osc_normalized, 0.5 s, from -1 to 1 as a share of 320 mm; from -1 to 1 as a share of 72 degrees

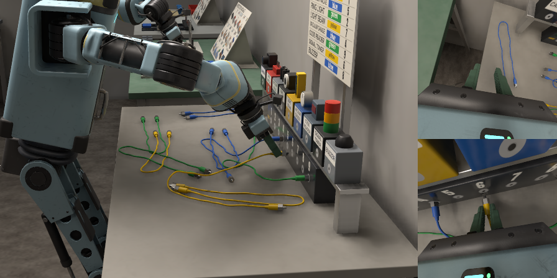R 571 -226 52, 55 0 -84, 1 -100 1, 13. L 366 416 196, 56 1 -83, 2 -100 0, 33. Base. Camera 247 -1784 649, 8 94 -33, 100 -9 0

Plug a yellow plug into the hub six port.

[0.018, -0.003, 0.003, 0.000, 0.000, 0.000, 0.99, 0.000, 0.000, 0.000, 0.000, 0.000, 0.000, 0.40, 0.000, 0.000, 0.000]
